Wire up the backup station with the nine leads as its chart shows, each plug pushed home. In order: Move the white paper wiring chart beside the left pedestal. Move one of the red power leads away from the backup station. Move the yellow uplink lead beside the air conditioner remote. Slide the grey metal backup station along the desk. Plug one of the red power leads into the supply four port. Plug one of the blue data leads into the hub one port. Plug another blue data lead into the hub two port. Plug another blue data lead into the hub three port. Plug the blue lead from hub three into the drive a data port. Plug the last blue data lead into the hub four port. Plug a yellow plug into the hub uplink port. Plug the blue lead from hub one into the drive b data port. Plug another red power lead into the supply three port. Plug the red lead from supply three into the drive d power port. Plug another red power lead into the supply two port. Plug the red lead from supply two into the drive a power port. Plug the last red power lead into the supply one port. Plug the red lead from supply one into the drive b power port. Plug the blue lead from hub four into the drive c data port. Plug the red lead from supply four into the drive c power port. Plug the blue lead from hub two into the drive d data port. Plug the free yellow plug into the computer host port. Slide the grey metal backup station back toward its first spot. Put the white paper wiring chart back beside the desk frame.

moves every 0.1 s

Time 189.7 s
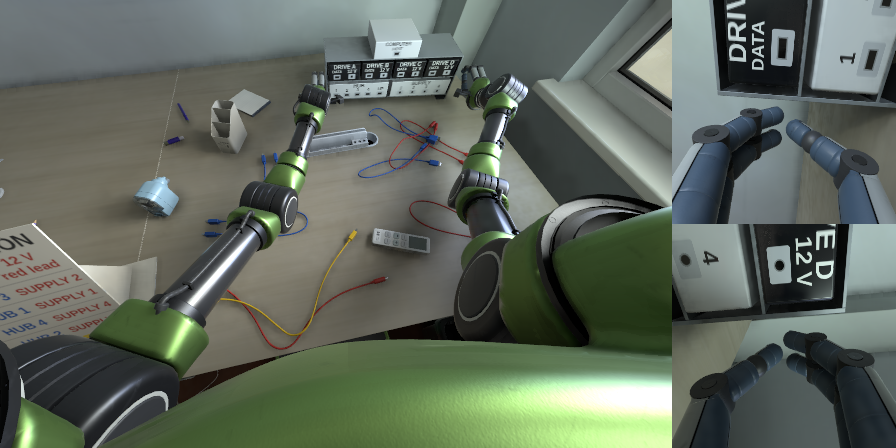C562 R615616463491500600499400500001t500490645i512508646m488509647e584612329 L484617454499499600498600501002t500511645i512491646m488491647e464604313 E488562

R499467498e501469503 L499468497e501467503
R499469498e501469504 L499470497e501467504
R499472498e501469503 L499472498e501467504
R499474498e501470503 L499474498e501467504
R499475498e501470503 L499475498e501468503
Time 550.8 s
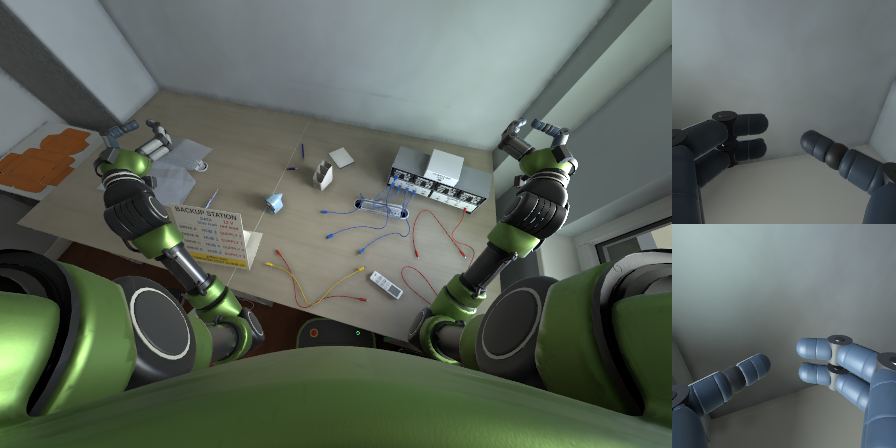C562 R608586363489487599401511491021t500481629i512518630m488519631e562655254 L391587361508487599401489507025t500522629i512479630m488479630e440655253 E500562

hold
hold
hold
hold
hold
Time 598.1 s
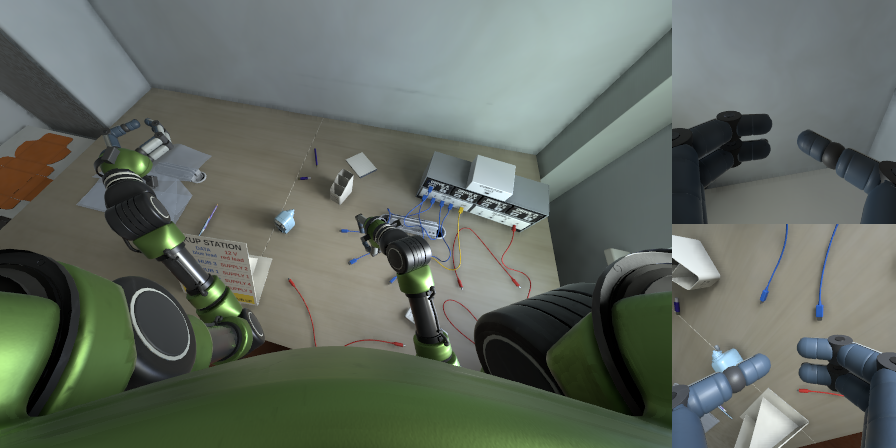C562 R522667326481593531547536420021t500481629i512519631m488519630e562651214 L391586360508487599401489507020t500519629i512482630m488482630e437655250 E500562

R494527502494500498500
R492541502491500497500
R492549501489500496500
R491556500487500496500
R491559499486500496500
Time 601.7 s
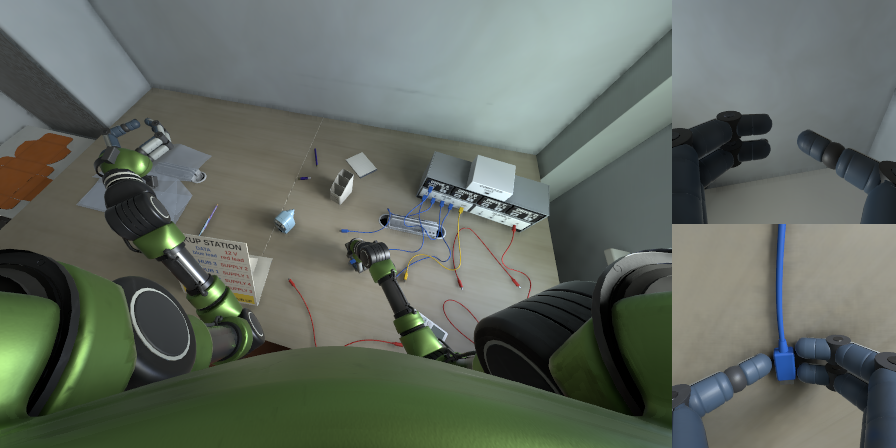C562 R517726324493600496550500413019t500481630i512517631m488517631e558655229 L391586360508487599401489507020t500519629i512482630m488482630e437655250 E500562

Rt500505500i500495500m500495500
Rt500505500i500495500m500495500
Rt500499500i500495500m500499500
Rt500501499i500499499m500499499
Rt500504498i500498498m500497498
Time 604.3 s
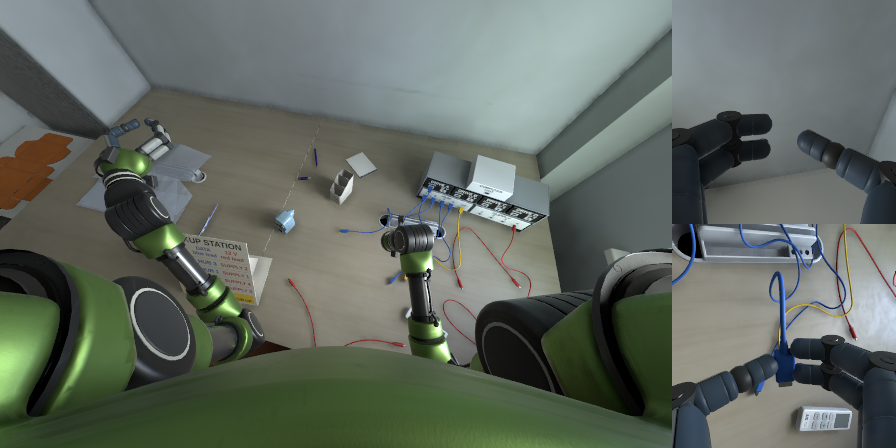C562 R561683324550584523586455476010t500487628i512514630m488514630e555653223 L391585360508487599401488507020t500519629i512482630m488482630e437655250 E500562

R539476517501464479500
R536480521501464480500
R533484525501465481500
R530487527500465481500t500505498i500494496m500494497
R528490529500465482500
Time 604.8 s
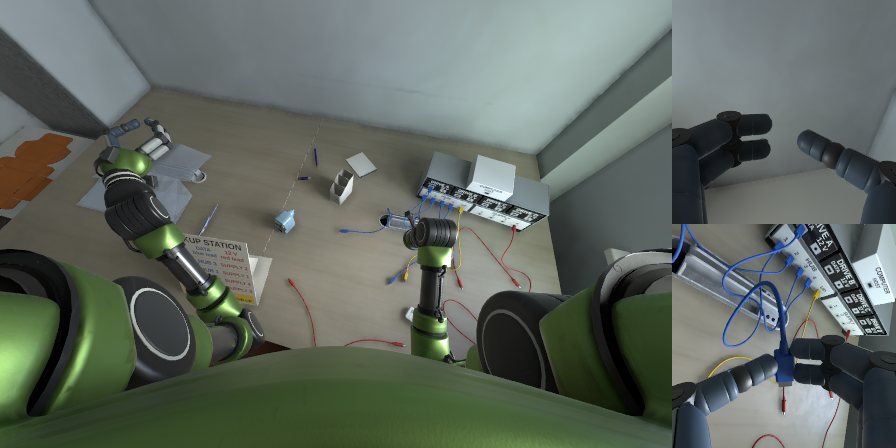C562 R577675336551567554570431521010t500486628i512514630m488514630e551654226 L391585360508487599401489507020t500519629i512482630m488482630e437655250 E500562

R526494530499465482500
R526498532499465482500
R525501532497464482500
R525504532496464483500t500507497i500493497
R525507532495464483500t500508496i500492496m500493496
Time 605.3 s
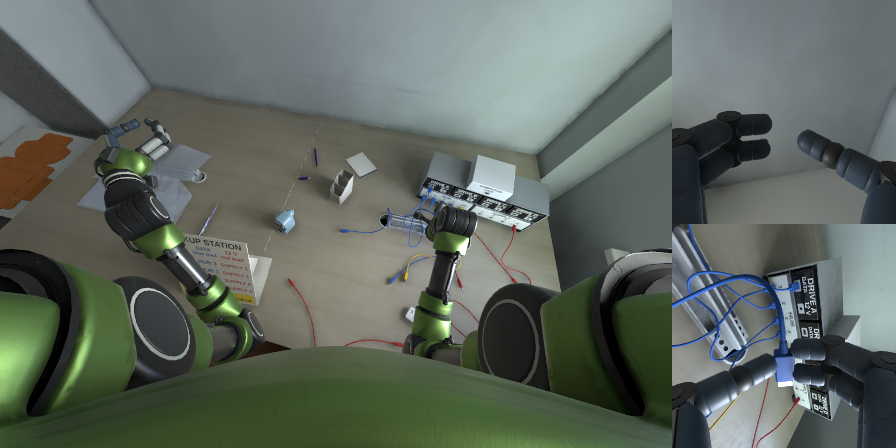C562 R589674352530559575528419552011t500486628i512514630m488514630e551656237 L391585360508487599401488507020t500519629i512482630m488482630e437655250 E500562

R526510531493463482500t500509496i500491496m500492496
R527513530491463482500i500491495
R528515528489463482500
R528517525487463483500
R528517523485463484500
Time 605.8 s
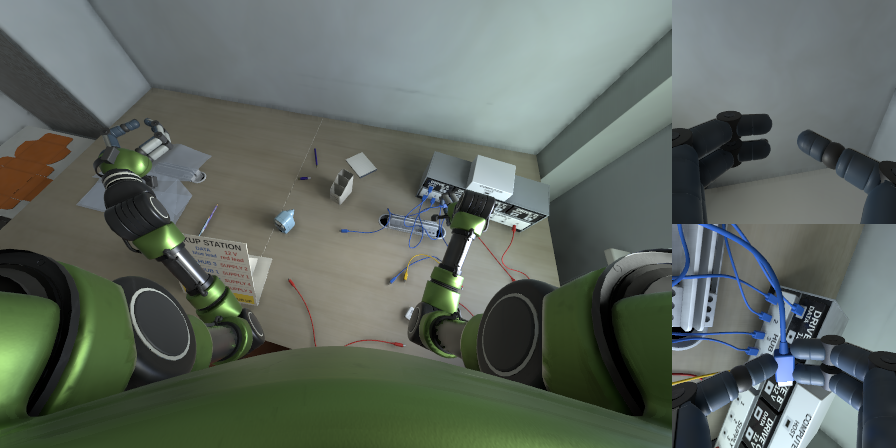C562 R601681365502566575472429564010t500486628i512514630m488514630e558655255 L391585359508487599401488507020t500519629i512482630m488482630e437655249 E500562

R528516521483463484500
R528514518481464485500
R528511516480464486500
R527507514479465487500
R525504512478466488500
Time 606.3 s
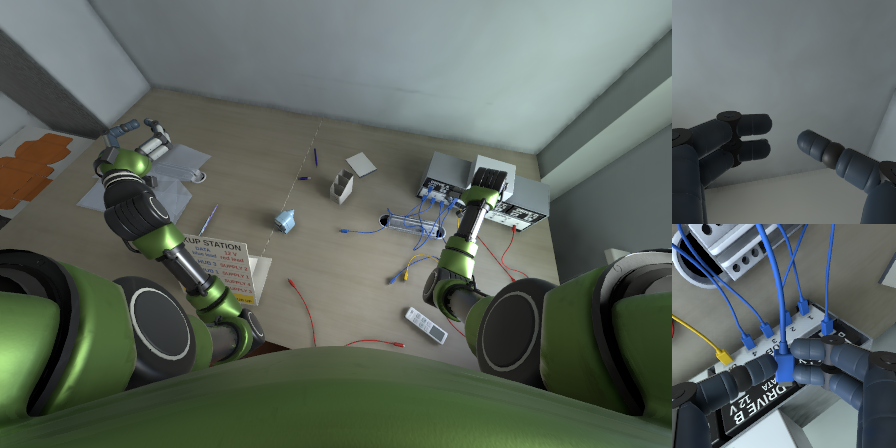C562 R614687373483587547425458551010t500486629i512514630m488514630e569648276 L391585359508487599401488507020t500519629i512482630m488482630e437655249 E500562

R522503509478470489500
R519505507480474491500
R512515504485482493500
R507524502491489496500
R502530499496494498500
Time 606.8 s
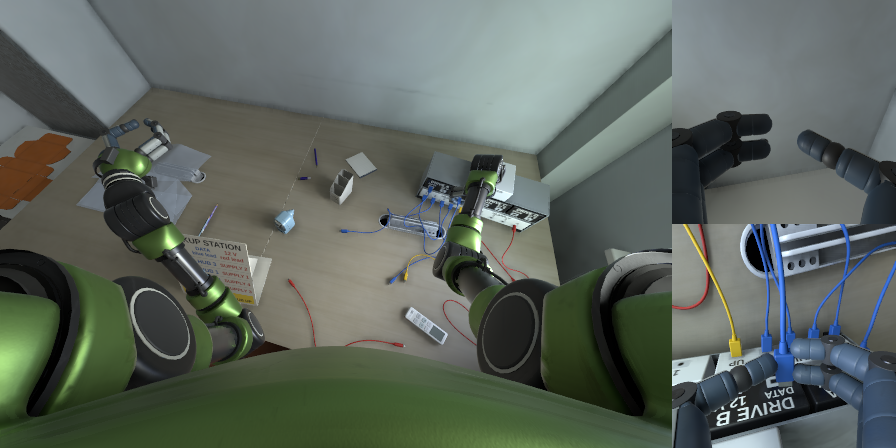C562 R621694376482597518408477531010t500486629i512514630m488514630e575639290 L391585359508487599401488507020t500519629i512482630m488482630e437655249 E500562

R500528498
R499520497
R499509498500501499500t500506497i500492496m500493496
Rt500505498i500493496m500494497
hold
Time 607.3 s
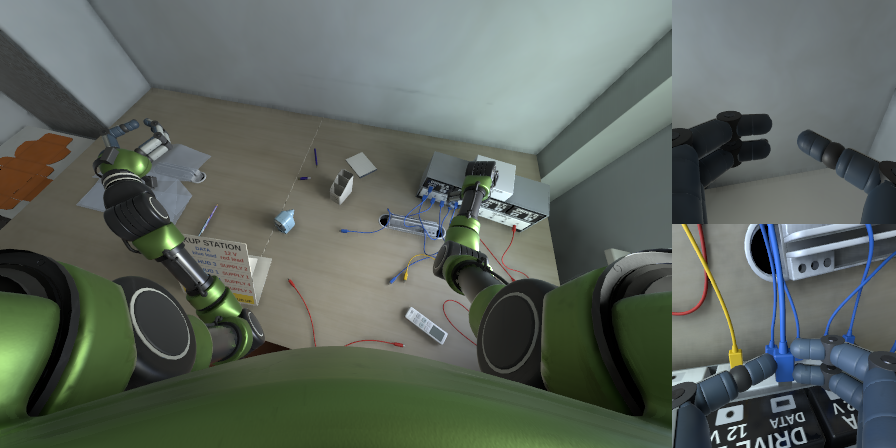C562 R622701376483597517407478531010t500486629i512514630m488514630e575639291 L391585359508487599401488507020t500519629i512482630m488482630e437655249 E500562

hold
hold
hold
R499499498
hold
R499498498
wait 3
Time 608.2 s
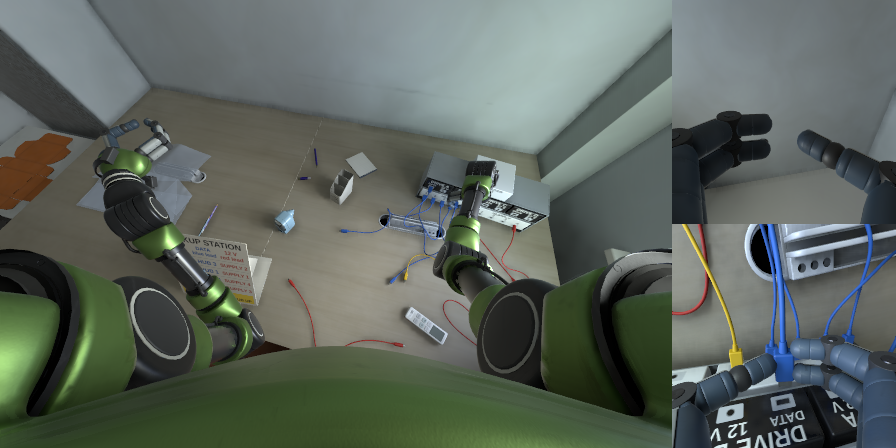C562 R622700376483597517407478531011t500486629i512514630m488513630e575639291 L391585359508487599401488507020t500519629i512482630m488482630e437655249 E500562

R500502500494501492500t500507496m500493496
R500504502489503485500t500509495i500491495m500492496
R501503506490503486500
R502500508 L497502499
R503499508498500497500
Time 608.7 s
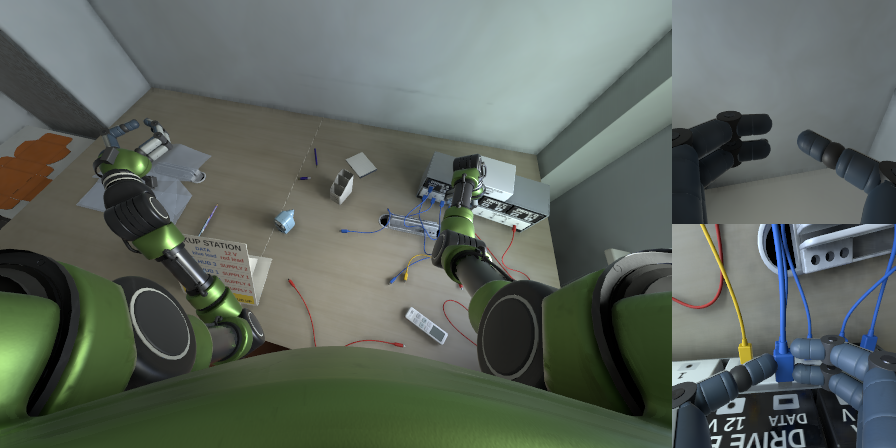C562 R623702378497600507406495535010t500486629i512514630m488513630e574635297 L391586359508487599401489507020t500519629i512482630m488482630e437655249 E500562

R503498507
R503498507
R502498505
R501498504
R501499503
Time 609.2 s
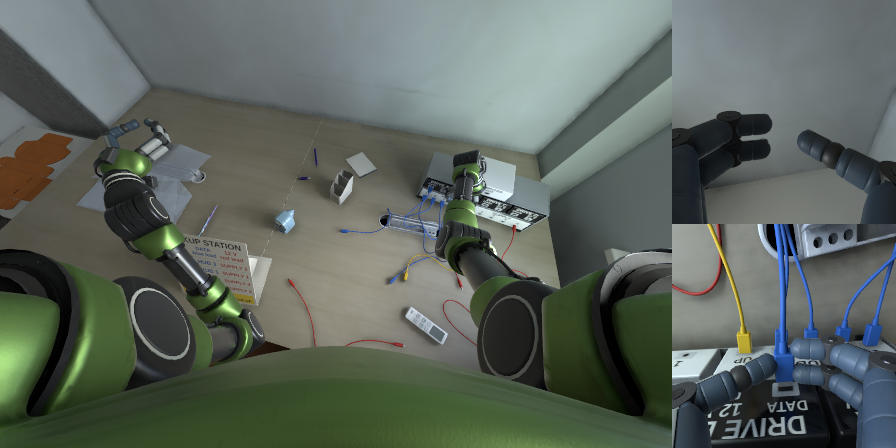C562 R625702382498600506406496535010t500486629i512514630m488513630e576631302 L391586359508487599401488507020t500519629i512482630m488482630e437655249 E500562

R501498503
R501498502
R501498502501500499500
R501498503t500510495i500489494m500491495
R501498504502500499500t500511493i500488493m500490494
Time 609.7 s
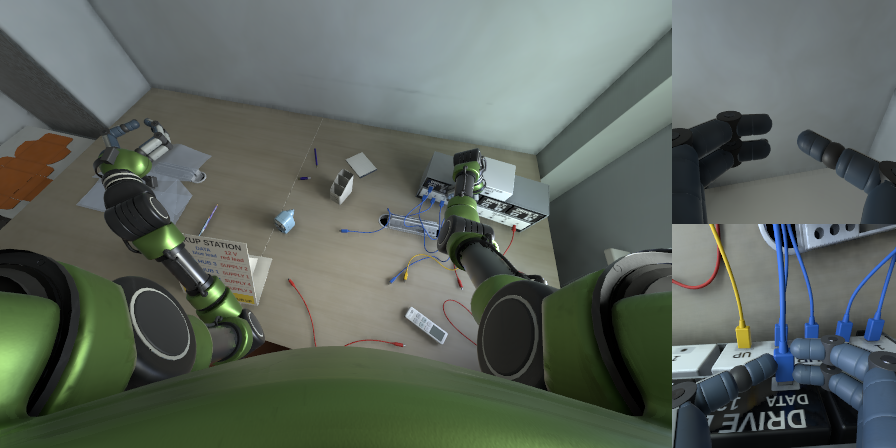C562 R626702384498600506406496535010t500486628i512514630m488513630e577629305 L391585359508487599401489507020t500519629i512482630m488482630e437655249 E500562

R502497504503500499500t500512492i500487492m500488493
R502497505504500498500t500512493m500489494
R503496507
R503496508
R504494509
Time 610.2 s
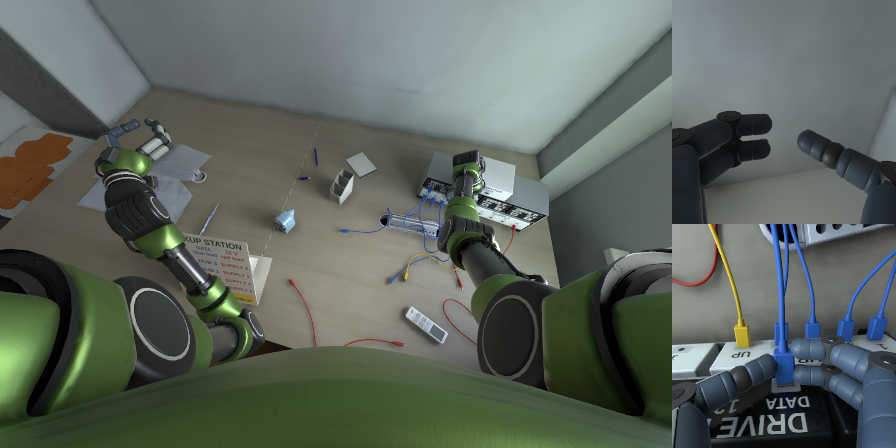C562 R626703385499600508406496534010t500487628i512514630m488513629e577628305 L391585360508486599401489507020t500519629i512482630m488482630e437655250 E500562

hold
Rt500513492i500488494m500489496
hold
hold
R504491510
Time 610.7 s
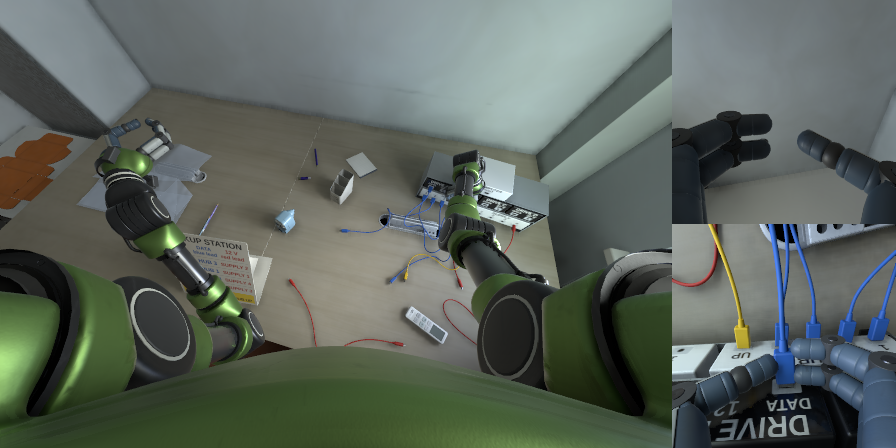C562 R626703385499600508406496535010t500487627i512514630m488514629e578628306 L391586360508487599401489507020t500519629i512482630m488482630e437655250 E500562

R504491511
R504491512
R505490513
R505488514504500498500
R505487514
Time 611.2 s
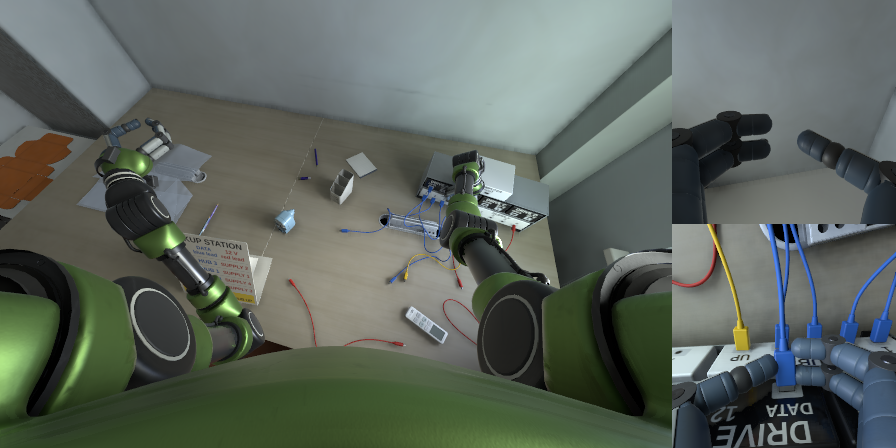C562 R627705386498600507406496535010t500487627i512514631m488514629e578626308 L391586360508486599401489507020t500519629i512482630m488482630e437655251 E500562

hold
R505486514
hold
hold
R505485514
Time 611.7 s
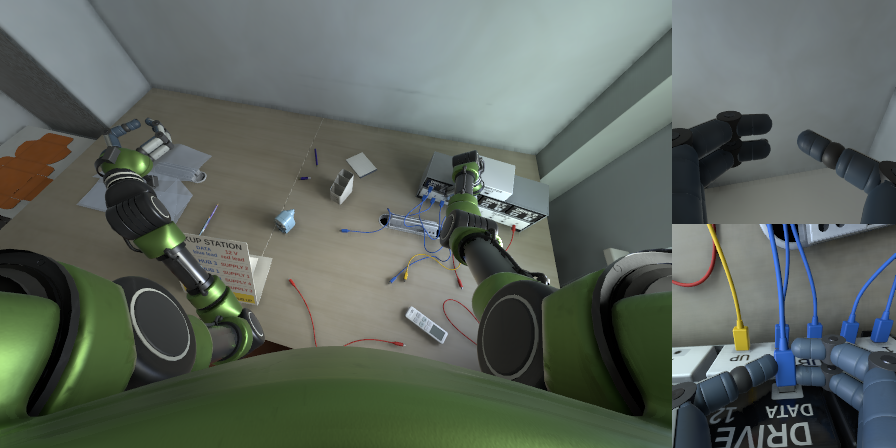C562 R627705386499600507406496535010t500487627i512514631m488514629e578626308 L391586360508486599401489507020t500519629i512482630m488482630e437655251 E500562

hold
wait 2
R506484515
R506484516
hold
R506483517
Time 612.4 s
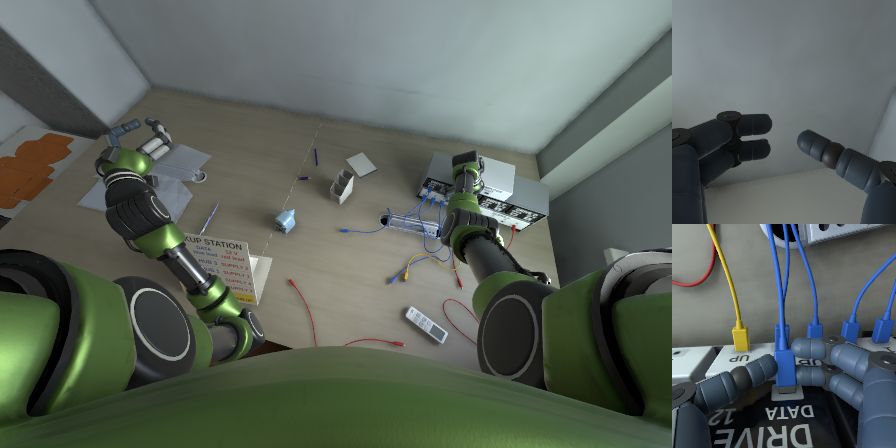C562 R627705386498600506406496535010t500487627i512514631m488514628e579625309 L391585360508486599401489507020t500519629i512482630m488482630e437655251 E500562

hold
R506481517
hold
hold
hold
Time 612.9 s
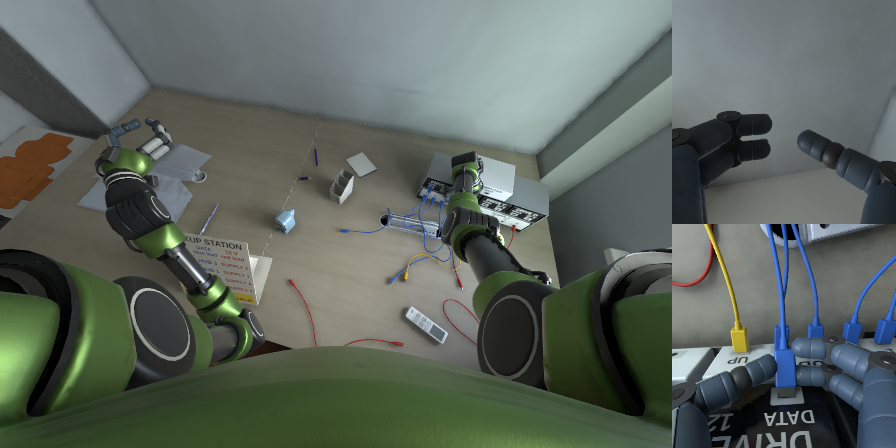C562 R627707386499600506406497535010t500487627i512515632m488513628e579624309 L391586360508487599401489507020t500519629i512482630m488482630e437655250 E500562

hold
hold
hold
R504476512
R502477506
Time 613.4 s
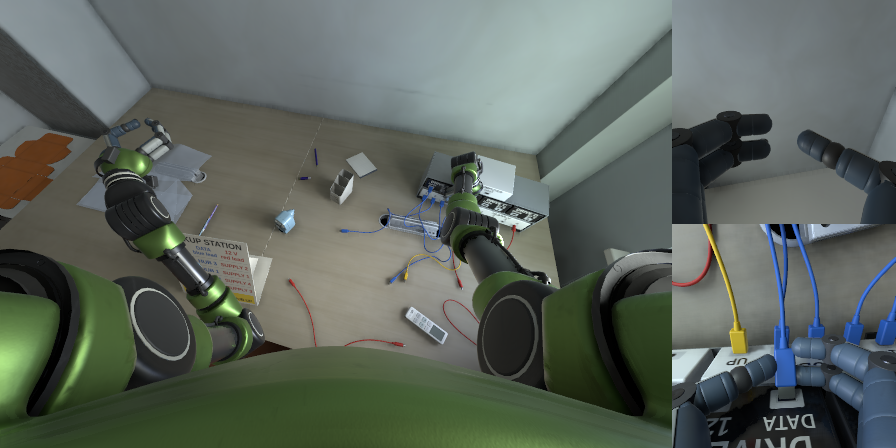C562 R626707385499600507406497535010t500487627i512515632m488513628e578625308 L391586360508487599401489507020t500519629i512482630m488482630e437655250 E500562

R499478500
R497481496
R497485496t500513492i500488493m500488493
R497491496
hold
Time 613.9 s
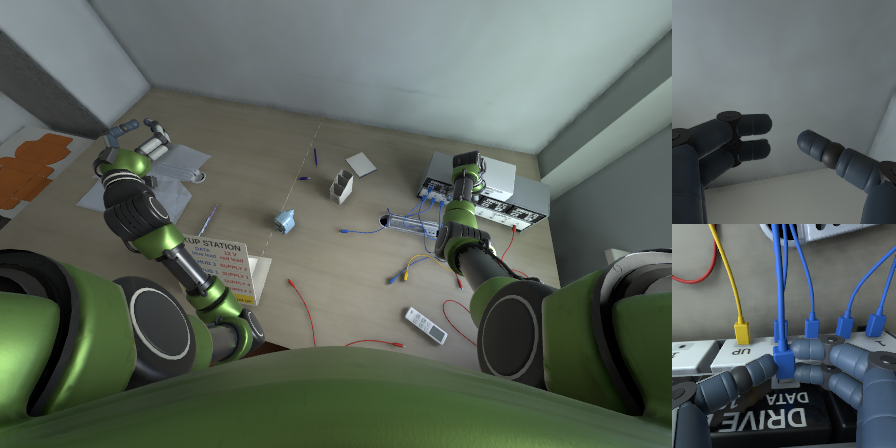C562 R625702384500599511406496535009t500487627i512513630m488514631e575631301 L391585359508487599401488507020t500519629i512482630m488482630e436655249 E500562

R498497497i500490495m500487491
hold
R498497496
R496497491500500500500
R493497486499500500500
R491499481498500501500
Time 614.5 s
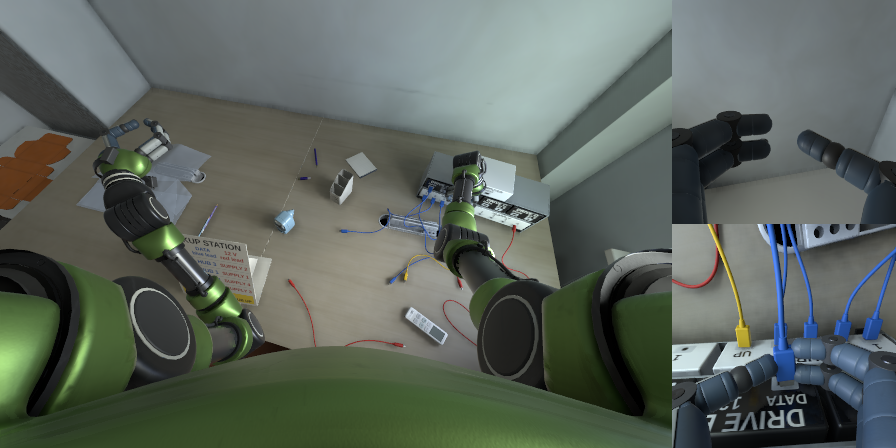C562 R625701383500599510406496535010t500487627i512514631m488513630e575633299 L391585359508487599401488507020t500519629i512482630m488482630e437655249 E500562

R492499482497500501500
R494499487497500501500
Ri500489496m500487491
hold
hold
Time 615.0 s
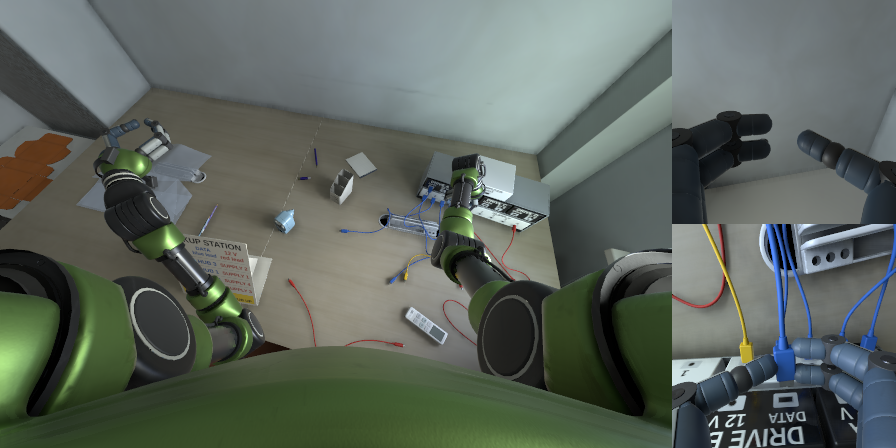C562 R623701378499600507406496535010t500487627i512514632m488514630e574636297 L391586359508487599401488507020t500519629i512482630m488482630e437655249 E500562

hold
hold
R501503501502501504500
R503506505504502507500
R504505507504502506500
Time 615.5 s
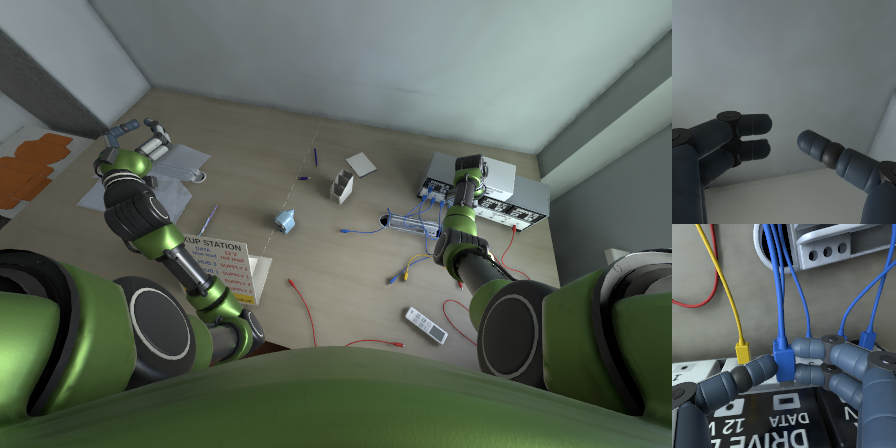C562 R624703379493599509407491536010t500487627i512514632m488514630e575634298 L391585359508487599401488507020t500519629i512482630m488482630e437655249 E500562

R504501508m500486491
R502499507
R502498506
hold
hold
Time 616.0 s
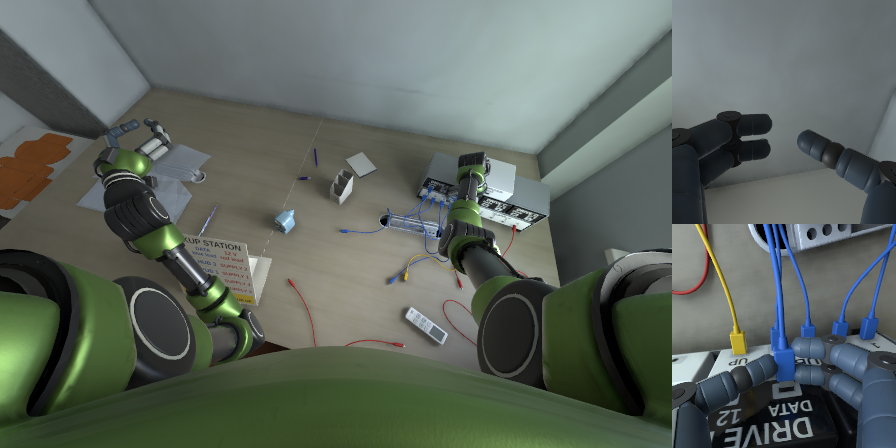C562 R625703383492599510407489536010t500487627i512514632m488514630e578630302 L391586359508487599401489507020t500519629i512482630m488482630e437655249 E500562

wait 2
R498498498
R499498499t500512493i500490495m500486490
R499498500
R500499500
R500498500
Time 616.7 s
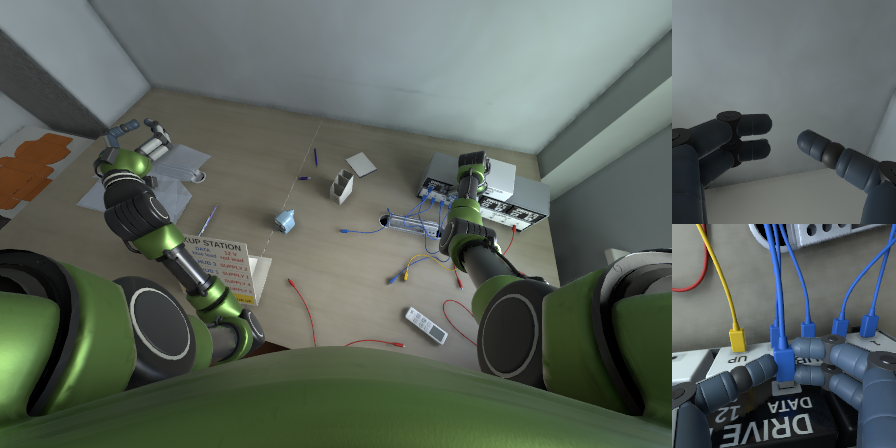C562 R625703384492599511407489536010t500487627i512514632m488514630e578629303 L391586359508487599401488507020t500519629i512482630m488482630e437655249 E500562

R500497500
R500497500
hold
hold
hold
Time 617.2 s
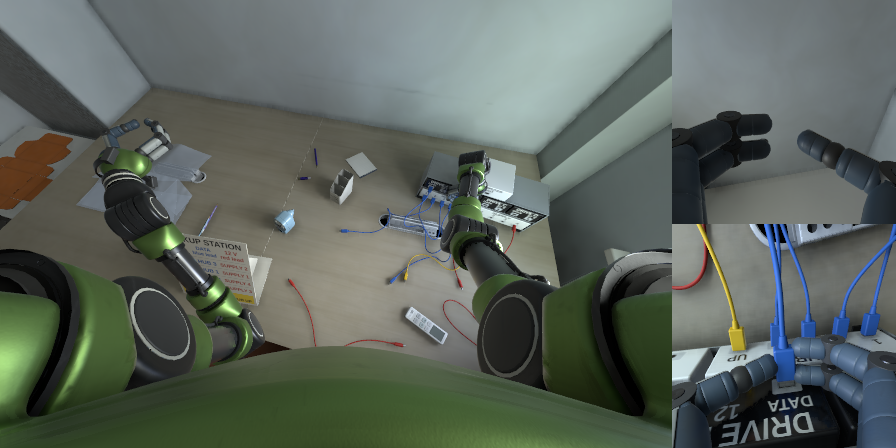C562 R626703385492599510407489536010t500487627i512514632m488514629e579628304 L391585359508487599401489507020t500519629i512482630m488482630e437655249 E500562

hold
R498497498
hold
R498497497
R498496496i500490496m500485489
R498496497
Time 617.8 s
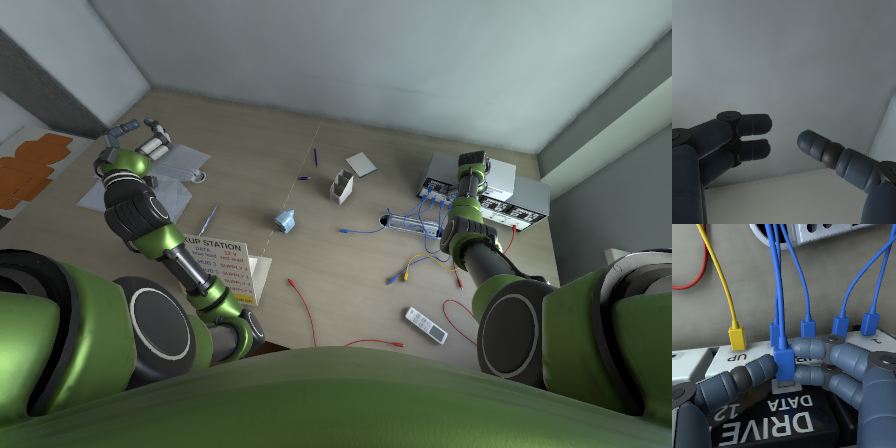C562 R625703384492599511407489536010t500487627i512514632m488514629e578629303 L391585359508487599401488507020t500519629i512482630m488482630e437655249 E500562

R499497499
hold
hold
hold
R499496498
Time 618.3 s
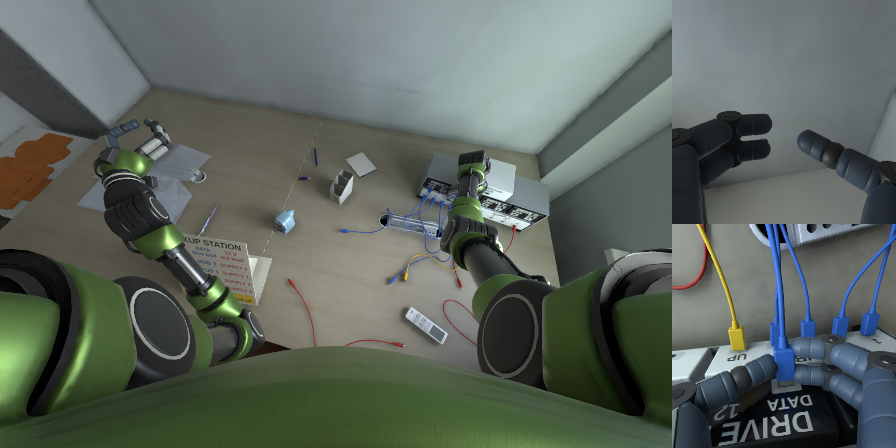C562 R626703385492599510407489536010t500487627i512514632m488514629e578628304 L391585359508487599401488507020t500519629i512482630m488482630e437655249 E500562

R500497497
hold
R500497496
R499498496
R500499496
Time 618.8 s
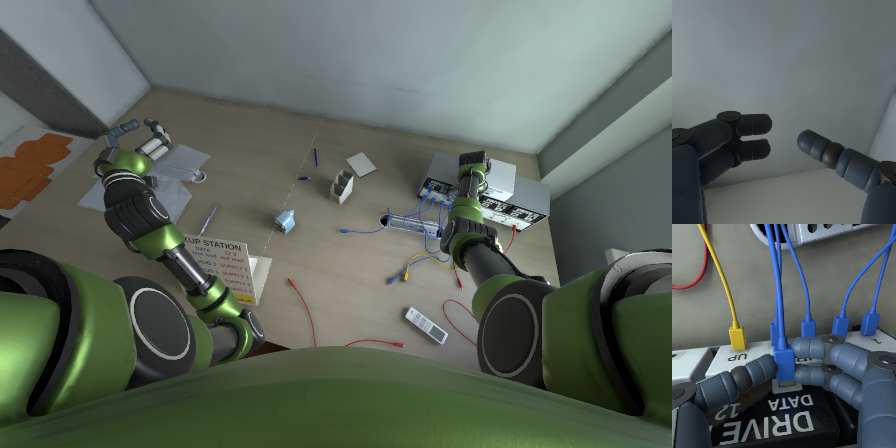C562 R626703384492599510407489536010t500487627i512514632m488514629e578629303 L391586359508487599401489507020t500519629i512482630m488482630e437655249 E500562

R499500496
R498499496
R498499497
R499499498
hold
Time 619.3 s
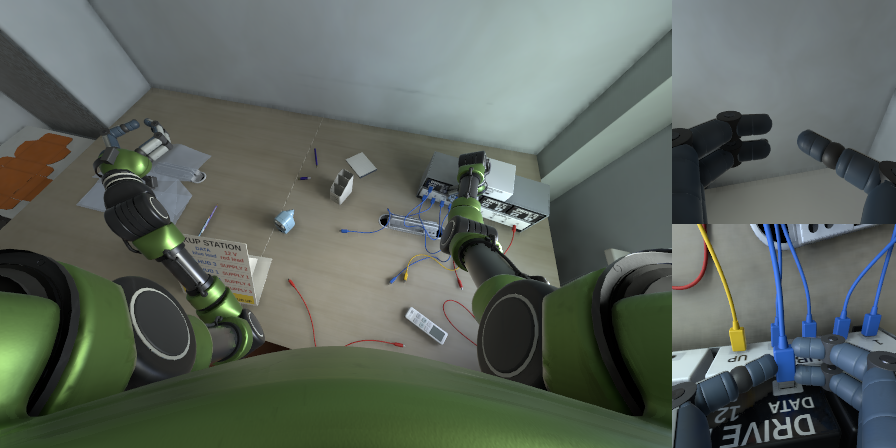C562 R626704384492599511407489536010t500487627i512514632m488514629e578628304 L391586359508487599401488507020t500519629i512482630m488482630e437655249 E500562

R499498499
hold
hold
R499497500
hold
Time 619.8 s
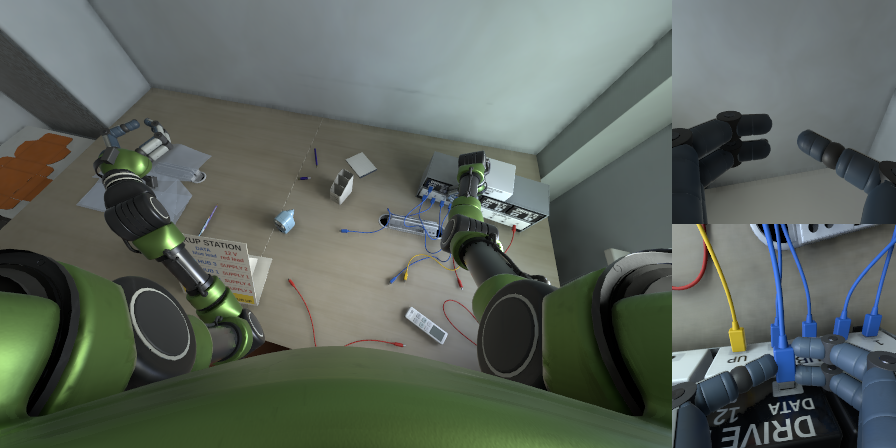C562 R626704385492599510407489536010t500487627i512514632m488514629e579628305 L391586359508487599401489507020t500519629i512482630m488482630e437655249 E500562

R498496499
R497495499
R497494499
R496494498
R497495498
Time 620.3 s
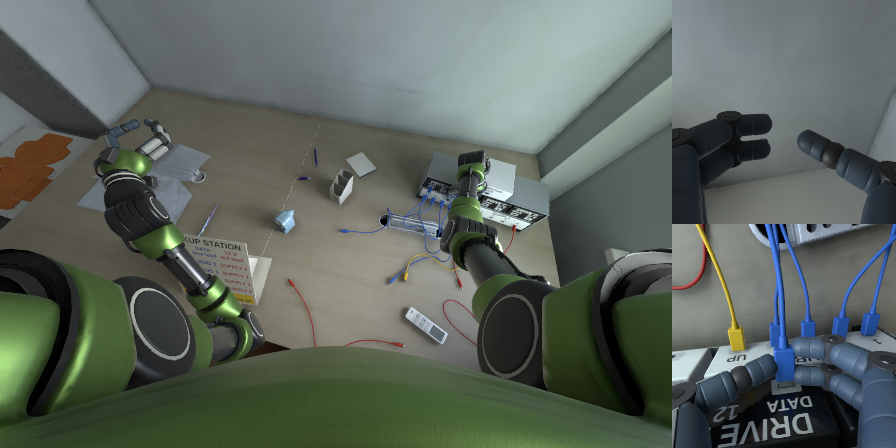C562 R625703384492599510408489536010t500487628i512514632m488513629e578628304 L391585359508487599401488507020t500519629i512482630m488482630e437655249 E500562

R497496499
R497495498
R498496497
R499497498
R499497499
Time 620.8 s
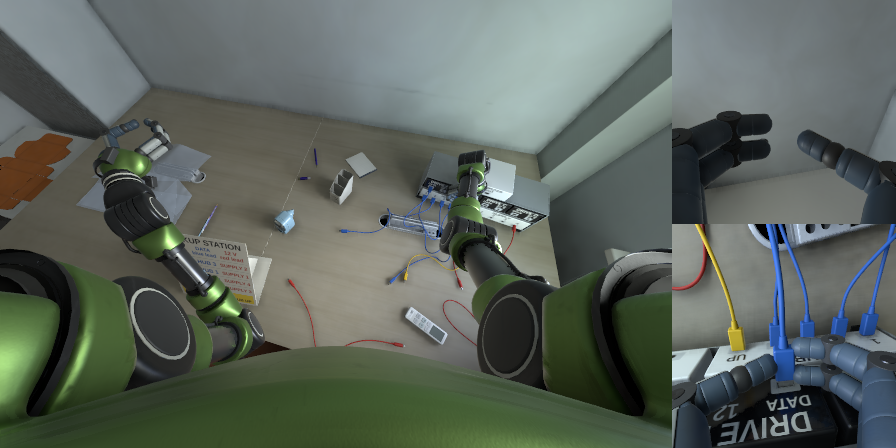C562 R625703384492599510408489536010t500487628i512514632m488513629e578628304 L391585359508487599401488507020t500519629i512482630m488482630e436655249 E500562

R499497499
R500497500
R499496500
R499495498
hold
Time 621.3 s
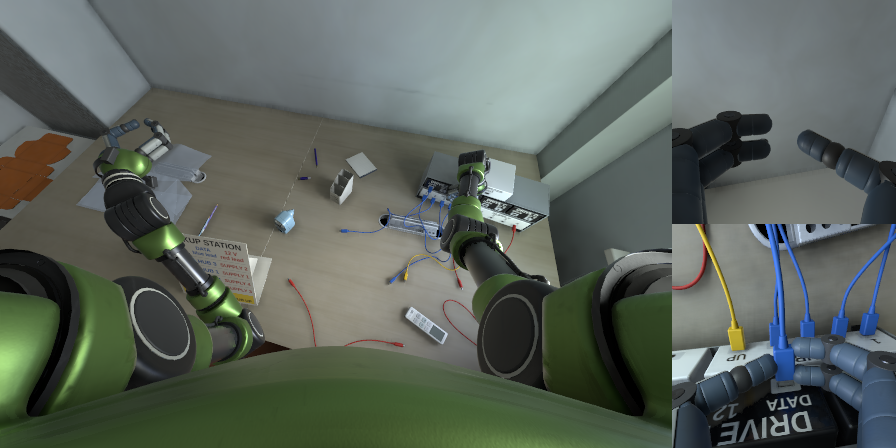C562 R625703385492599510408489536010t500487628i512514632m488513629e578628304 L391585359508487599401488507020t500519629i512482630m488482630e437655249 E500562

R500497498
hold
R500497499
R500497500
hold
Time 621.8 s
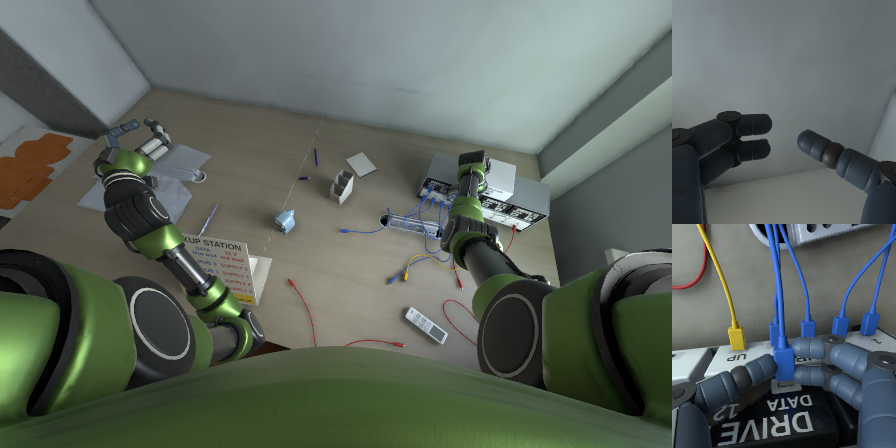C562 R626703385492599510407489536010t500487628i512514632m488514629e579628305 L391585359508487599401489507020t500519629i512482630m488482630e437655249 E500562

R501495498
R500496498
hold
R500497499
hold
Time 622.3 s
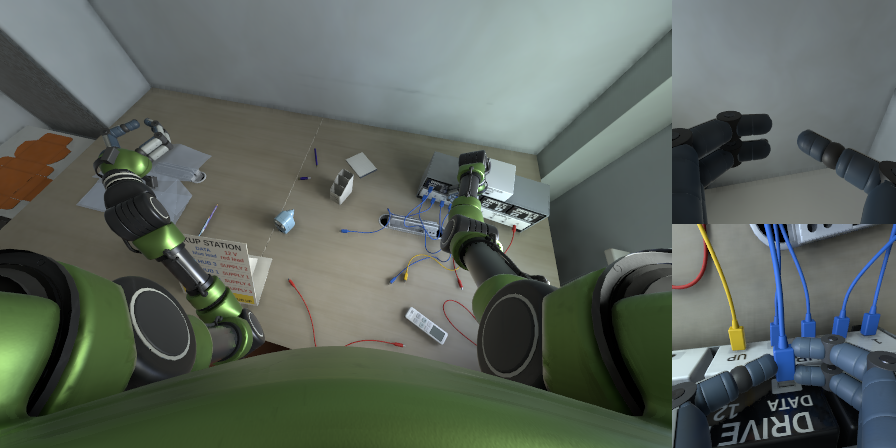C562 R626703384492599510407489536010t500487628i512514632m488514629e579628304 L391586359508487599401489507020t500519629i512482630m488482630e437655249 E500562

R500497500
R500496499
R501496498
hold
R500496498
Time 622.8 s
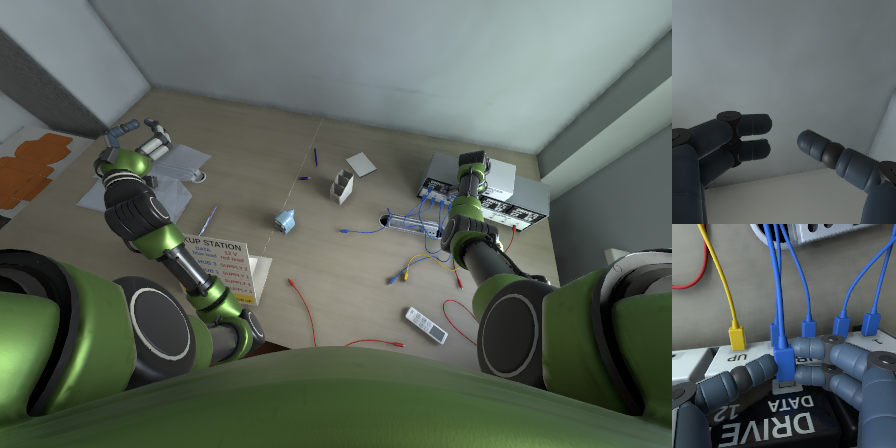C562 R626703384492599510407489536010t500487627i512514632m488514629e579628304 L391586359508487599401489507020t500519629i512482630m488482630e437655249 E500562

R500496499
R500496500
hold
R501496499
R501496498
R500496499
